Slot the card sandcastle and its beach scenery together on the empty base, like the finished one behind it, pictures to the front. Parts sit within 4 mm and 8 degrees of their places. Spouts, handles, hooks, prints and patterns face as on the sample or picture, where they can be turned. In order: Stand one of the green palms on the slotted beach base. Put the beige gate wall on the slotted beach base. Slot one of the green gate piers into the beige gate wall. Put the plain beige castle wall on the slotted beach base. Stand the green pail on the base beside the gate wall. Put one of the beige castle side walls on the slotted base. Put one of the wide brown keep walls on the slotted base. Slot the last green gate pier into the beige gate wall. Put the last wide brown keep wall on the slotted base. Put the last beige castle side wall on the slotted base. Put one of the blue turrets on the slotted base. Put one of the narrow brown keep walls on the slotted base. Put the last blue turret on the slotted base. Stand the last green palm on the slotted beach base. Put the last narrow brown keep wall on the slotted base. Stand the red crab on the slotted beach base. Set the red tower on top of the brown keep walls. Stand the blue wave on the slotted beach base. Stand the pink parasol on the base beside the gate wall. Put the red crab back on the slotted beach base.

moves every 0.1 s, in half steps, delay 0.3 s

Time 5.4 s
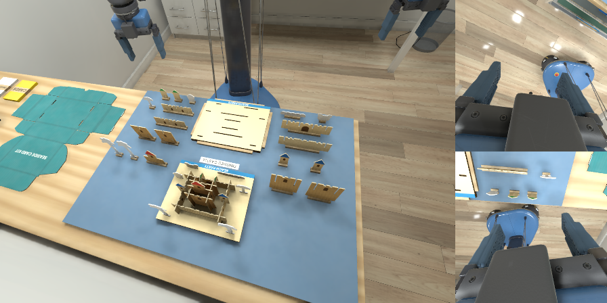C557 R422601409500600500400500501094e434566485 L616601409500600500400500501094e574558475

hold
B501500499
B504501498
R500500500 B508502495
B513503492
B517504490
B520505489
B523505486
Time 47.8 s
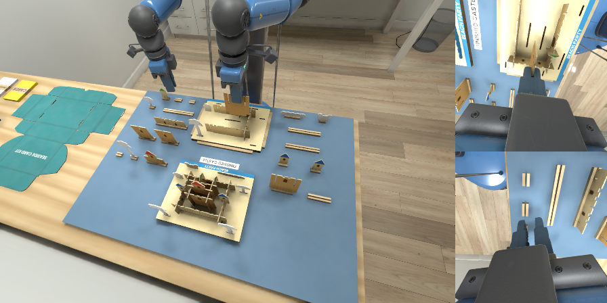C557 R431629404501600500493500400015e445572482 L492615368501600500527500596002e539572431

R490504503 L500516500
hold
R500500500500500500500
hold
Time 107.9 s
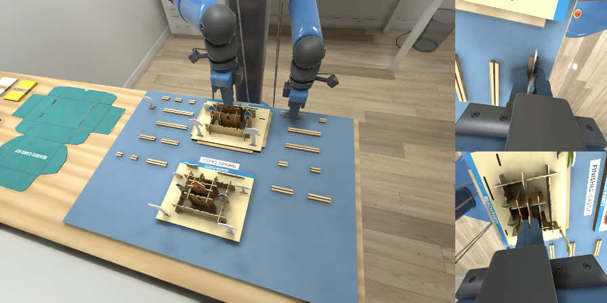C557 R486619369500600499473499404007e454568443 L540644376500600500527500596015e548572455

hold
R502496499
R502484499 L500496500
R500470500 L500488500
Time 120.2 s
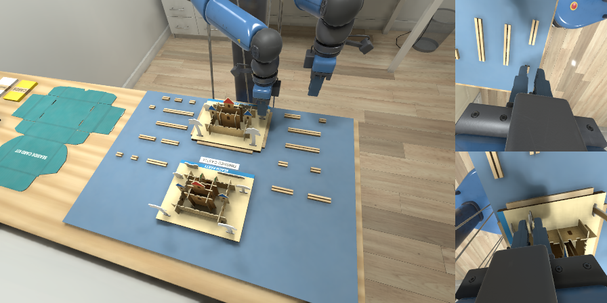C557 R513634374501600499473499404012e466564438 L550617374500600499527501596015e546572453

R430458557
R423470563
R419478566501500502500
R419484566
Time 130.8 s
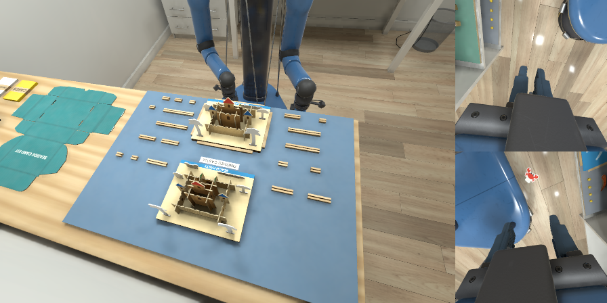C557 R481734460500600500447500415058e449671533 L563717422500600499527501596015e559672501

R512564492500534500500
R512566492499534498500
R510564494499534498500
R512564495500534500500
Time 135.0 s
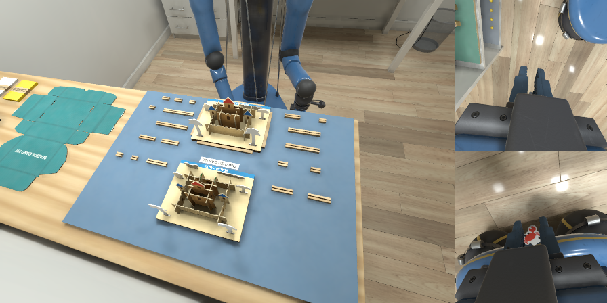C557 R485786447500600500406500534027e463671500 L563718422500600499527501596015e559672501

R502506499
R502514499
R502514499
R500508500
hold
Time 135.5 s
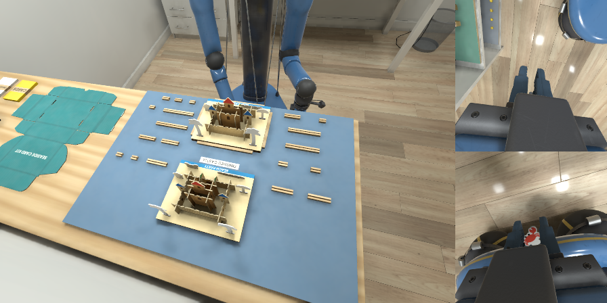C557 R485787447500600499406500534027e464670499 L563717422500600499527501596015e559672501

hold
R500500500
hold
R500500500500498500473
hold
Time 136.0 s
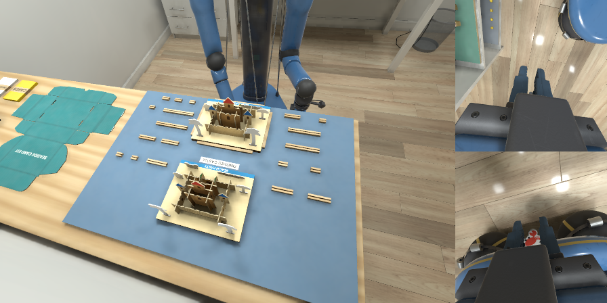C557 R485789447500600499406500534027e465669496 L563718422500600499527501596015e559672501

hold
hold
hold
hold
hold
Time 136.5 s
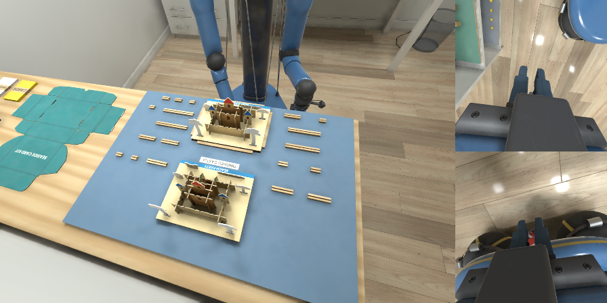C557 R485789447500600499406500533014e465669496 L563718422500600499527501596015e559672501

hold
R500494500
R500486500
R500478500
R500470500
R498468501
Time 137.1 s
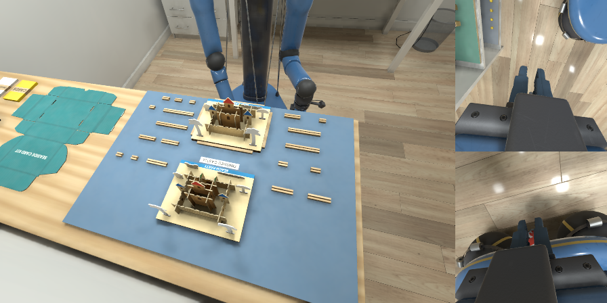C557 R485787447500600499406500533014e464670498 L563718422500600499527501596015e559672501

R500472500
R500484500
hold
hold
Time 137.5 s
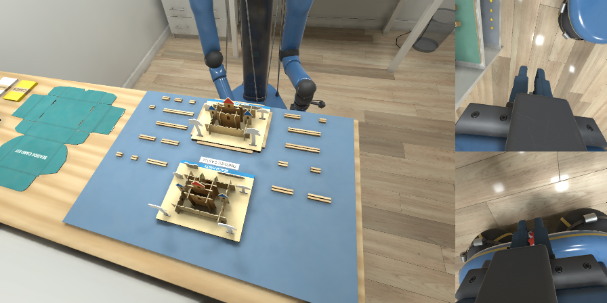C557 R485781447500600499406500533014e462671504 L563718422500600499527501596015e559672501

hold
R499488498500488500500
R497474500500474500500
R491464502500470500500
R485458505500470500500
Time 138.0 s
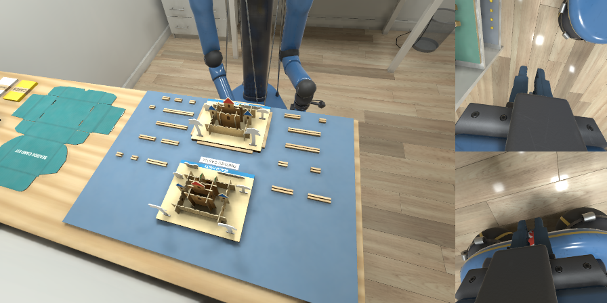C557 R485780447500600500405500532014e461672506 L563718422500600499527501596015e559672501

R478446505500470500500
R471436506500470500500
R460424508500470500500
R450414509501470502500
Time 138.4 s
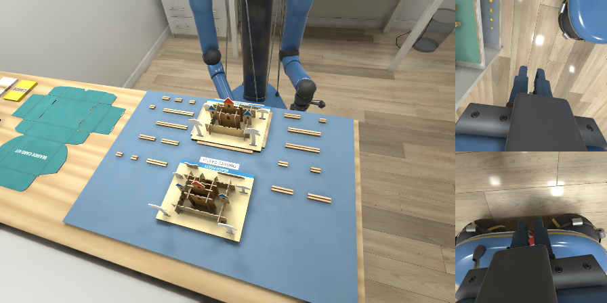C557 R483772447500600499401500512014e458672512 L563718422500600499527501596015e559672501

R441410511501470502500
R434412512501472502500
R429414513500472503500
R428416511498470501500
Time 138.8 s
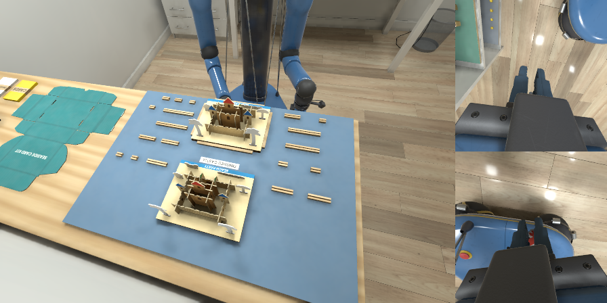C557 R473753449501600499401501486014e454672526 L563718422500600499527501596015e559672501

R427418513500470500500
R425420514501468502500
R437434512500466503500
R450450509500468503500
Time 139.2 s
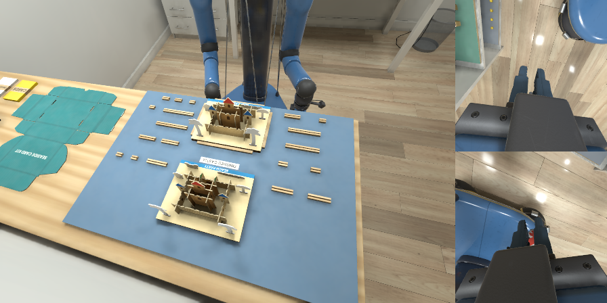C557 R457734452501600499407501464014e456671533 L563718422500600499527501596015e559672501

R458462507501470502500
R468472506501472502500
R484486503501482502500
R494496500
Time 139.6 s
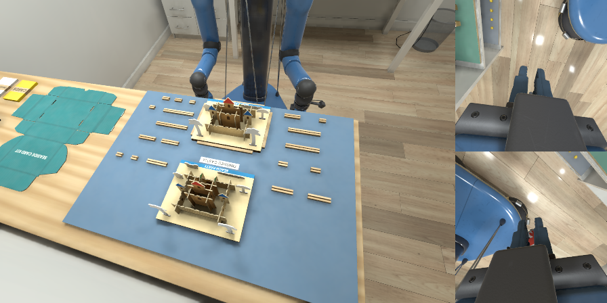C557 R444720455501600499418500442014e459671533 L563718422500600499527501596015e559672501

hold
hold
hold
R501496502 L500496500
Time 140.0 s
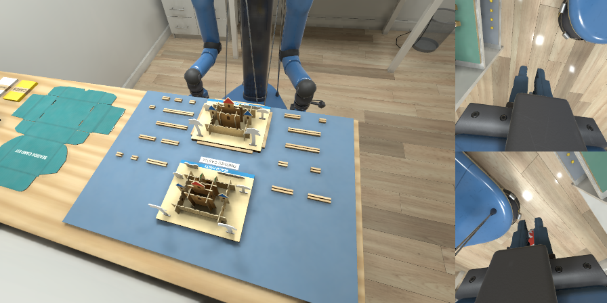C557 R441718455500600500425500434014e459672532 L563718422500600499527501596015e559672501

R501490502e501492502 L500490500e500492500
R500484500e500482500 L500484500e500482500
R500478500e500476500 L500478500e500476500
R500472500e500472500 L501472502e500472500
R500466500e500466500 L500466500e500466500
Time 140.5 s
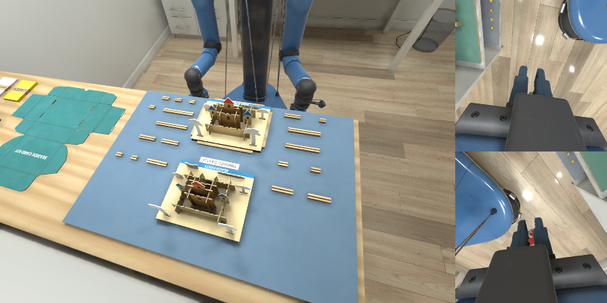C557 R441716455500600500425500434014e459670532 L563716422500600499527501596015e559670501

R500460500e500462500 L500460500e500462500
R500454500e500460500 L500456500e500460500
R500450500e499460498 L500450500e500460497
R500454500e499460498 L500452500e500460497
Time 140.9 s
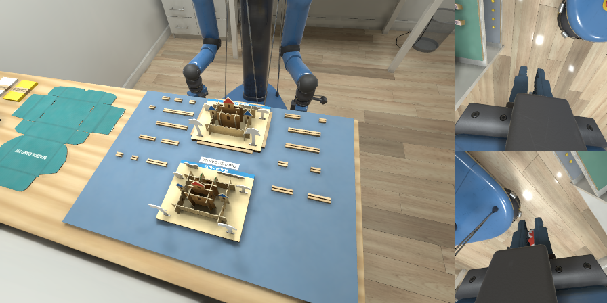C557 R441709455500600500425500434014e459662532 L563709422500600499527501596015e559663501

R500460500e500460500 L500460500e500460500
R500460500e500460500 L500460500e500460500
R500460500e500460500 L500460500e500460500
R500460500e500460500 L500460500e500460500
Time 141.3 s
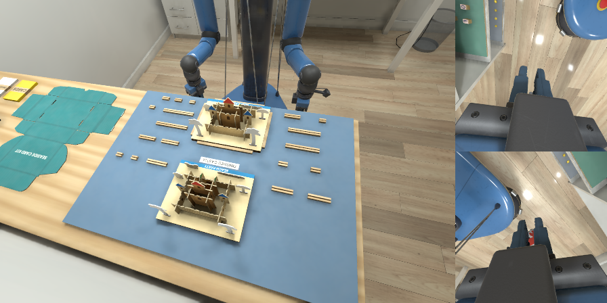C557 R441699455500600500425500434014e459653532 L563699422500600499527501596015e559654501

R500460500e500460500 L500460500e500460500
R500462500e500460500 L500462500e500460500
R500460500e500460500 L500460500e500460500
R500460500e501460502 L500460500e500460500
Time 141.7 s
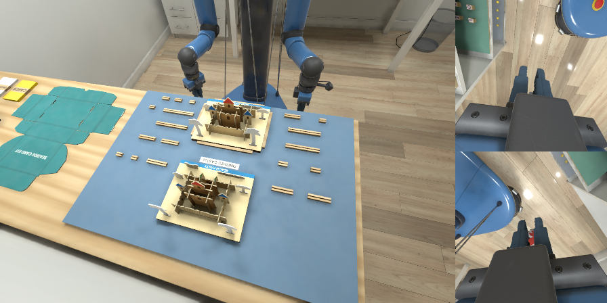C557 R441690455500600500425500434014e459644532 L563690422500600499527501596015e559645501

R500458500e500460500 L500458500e500460500
R500460500e501460502 L500460500e500460500
R500462500e501460502 L500462500e500460500
R500462500e501460502 L500462500e500460500
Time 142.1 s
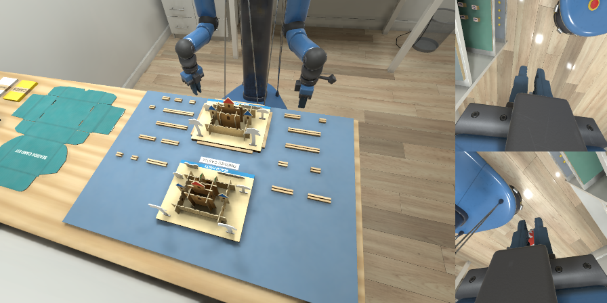C557 R441682455500600500425500434014e459638532 L563682422500600499527501596015e559638501

R500458500e500460500 L501458502e500460500
R500458500e500460500 L501458502e500460500
R500460500e501460502 L500460500e500460500
R500462500e501460502 L500462500e500460500
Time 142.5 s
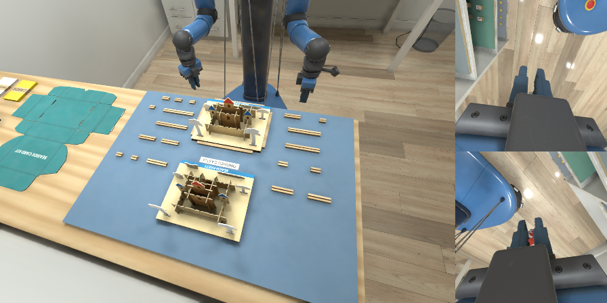C557 R441673455500600500425500434014e459629532 L563673422500600499527501596015e559629501

R500458500e501460502 L500458500e500460500
R501458502e501460502 L500458500e500460500
R500460500e501460502 L500460500e500460500
R500464500e501460502 L500462500e500460500
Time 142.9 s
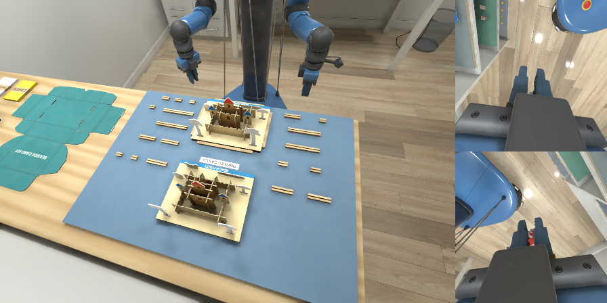C557 R441664455500600500425500434014e459620532 L563664422500600499527501596015e559620501

R500460500e500460500 L500460500e500460500
R500460500e501460502 L500460500e500460500
R500458500e500460500 L500460500e500460500
R500458500e500460500 L500458500e500460500
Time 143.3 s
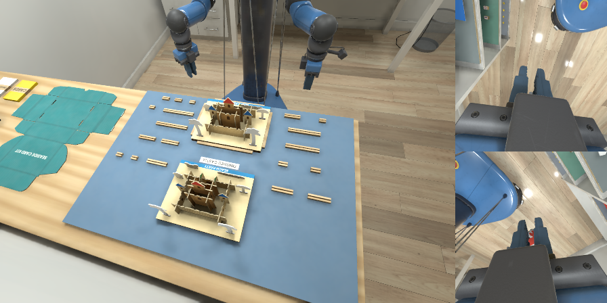C557 R441654455500600500425500434014e459608532 L563654422500600499527501596015e559609501

R500458500e500460500 L500458500e500460500
R500460500e500460500 L500460500e500460500
R500462500e501460502 L500460500e500460500
R500462500e501460502 L500462500e500460500
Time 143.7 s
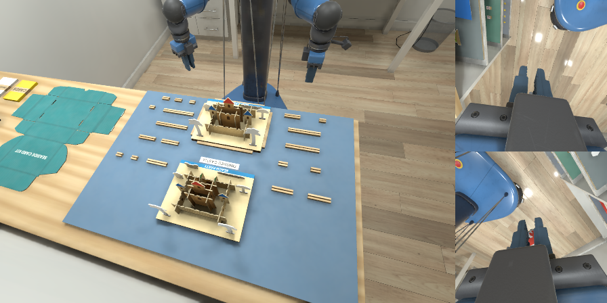C557 R441645455500600500425500434014e459599532 L563645422500600499527501596015e559600501

R500460500e501460502 L500460500e500460500
R500460500e501460502 L498460501e500460500
R500460500e501460502 L500460500e500460500
R500460500e501460502 L500460500e500460500
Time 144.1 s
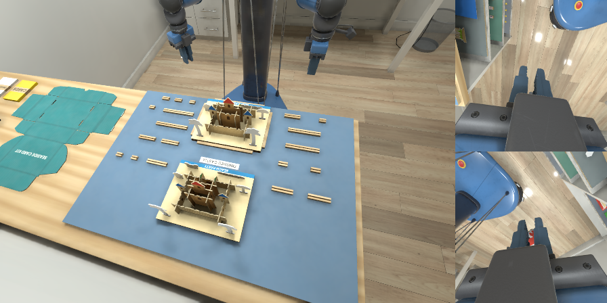C557 R441636455500600500425500434014e459590532 L563636422500600499527501596015e559591501

R500458500e500460500 L500458500e500460500
R500460500e501460502 L500460500e500460500
R500464500e501460502 L500464500e500460500
R498470501e500460503 L500470500e500460503
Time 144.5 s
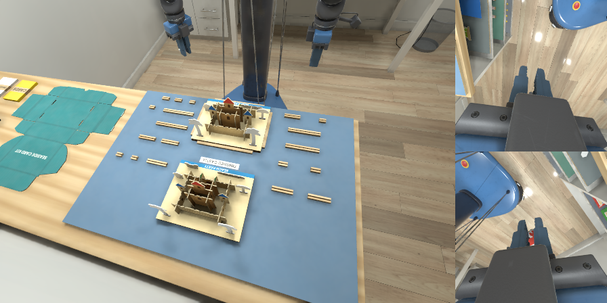C557 R441628455500600500425500434014e459584532 L563628422500600499527501596015e559584501

R500476500e500466503 L500476500e500466503
R500482500e500480503 L500484500e500480503
R501490502e501490502 L500490500e500490500
R500494500
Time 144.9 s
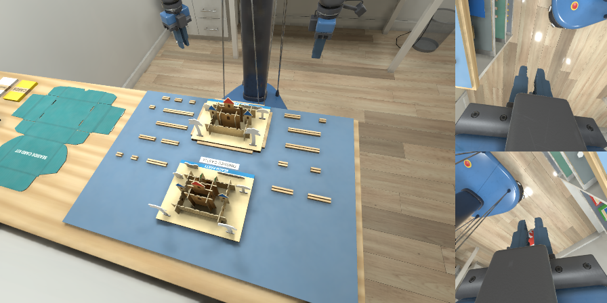C557 R441619455500600500425500434014e459573532 L563619422500600499527501596015e559573501

L500496500
R500498500
hold
hold
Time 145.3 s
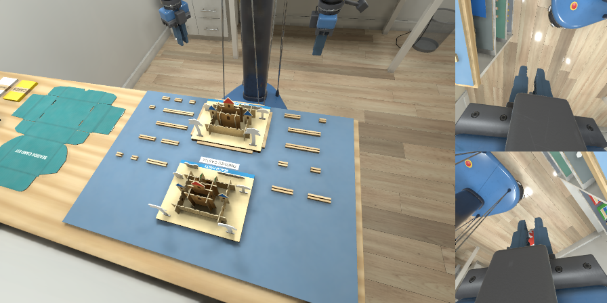C557 R441618455500600500425500434014e459571532 L563618422500600499527501596015e559572501

hold
B504500500
B510500500
B517500500
B523500500
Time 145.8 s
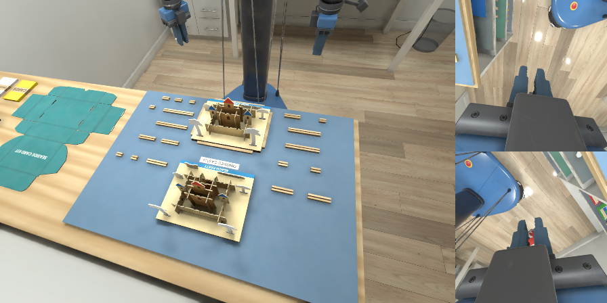C557 R441618455500600500425500434014e459572532 L563617422500600499527501596015e559572501

B528500500
B533500500
B536500500
B537500500
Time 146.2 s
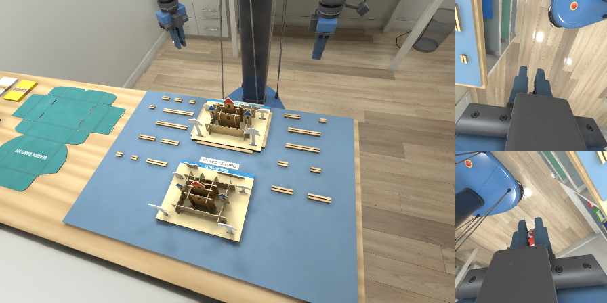C557 R439617447500600499425500434014e457572526 L561617415500600499527501596015e557572495

B537500500
B537500500
B536500500
B533500500
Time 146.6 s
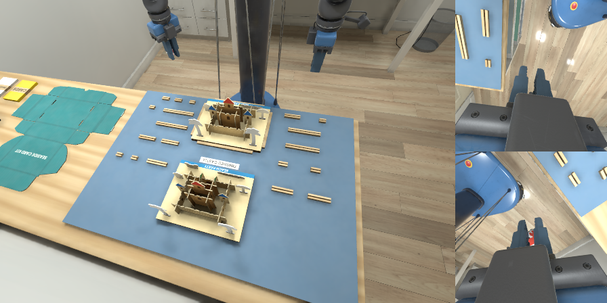C557 R435618431500600500425500434014e453572510 L557618399500600499527501596015e553572480

B529500500
B524500500
L501498504 B519500500
B512500500
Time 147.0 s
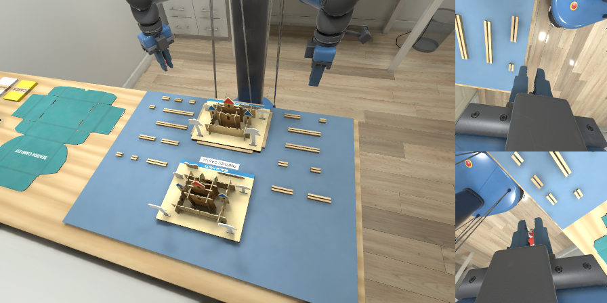C557 R430618414500600500425500434014e448572492 L552618382500600500527500596015e548572461

B506500500
hold
hold
hold
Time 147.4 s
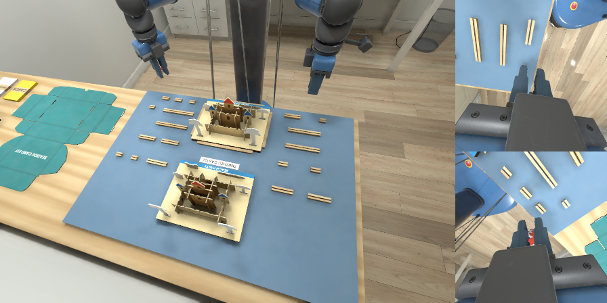C557 R428618409500600500425500434014e447572486 L550618376500600500527500596015e547572456

hold
hold
R492508488
R483516477
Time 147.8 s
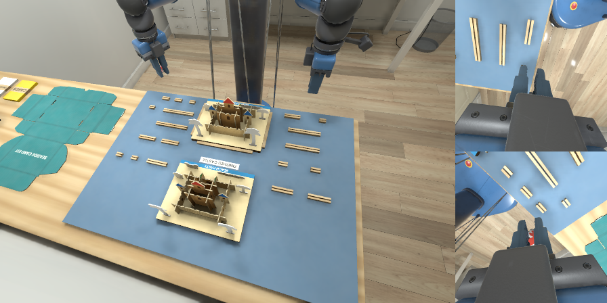C557 R429617410500600500425500434014e446572486 L551617377500600499527501596015e546572456

R469526461
R456536443
R447540432
R445542429
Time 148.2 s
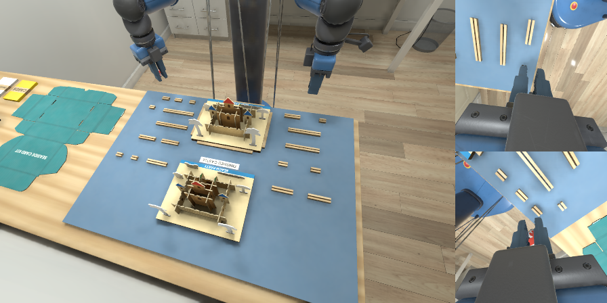C557 R425621404501600500425500434014e445572481 L551618377500600499527501596015e546572456

R448544429
R450548432
R455550441
R464548455
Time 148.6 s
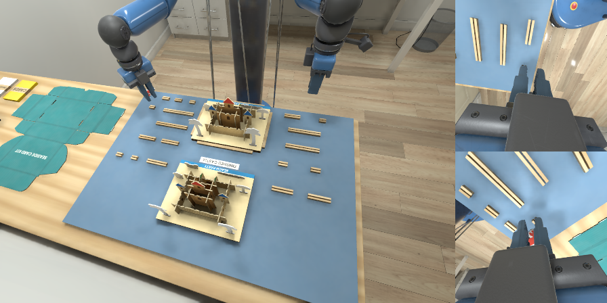C557 R414630391501600500425501434014e442573468 L550618376500600499527501596015e546572456

R477536470
R489526483
R495522494
R499522498
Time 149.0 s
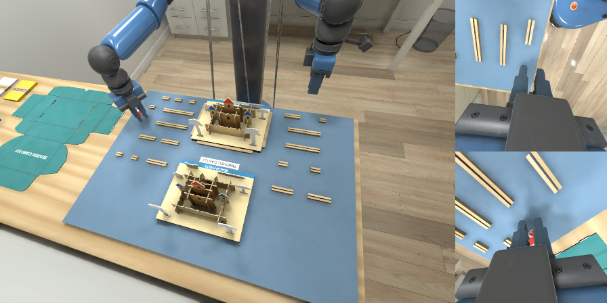C557 R405641379501600500425501434014e435570453 L550618376500600499527501596015e546572456

R500518500
R500514500
R500508500
R500504500
